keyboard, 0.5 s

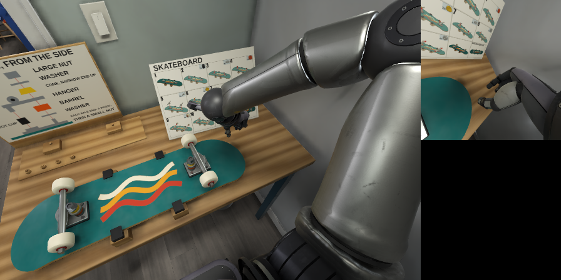R 71 450 391, 0 100 0, 68 0 74, 15, tips 13 20 105, 13 59 106, 5 37 63, -8 34 55. Base. Head -25 52. Camera 636, 0 79 62, 100 0 0

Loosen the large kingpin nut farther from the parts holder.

> a35 f9 s17 q34
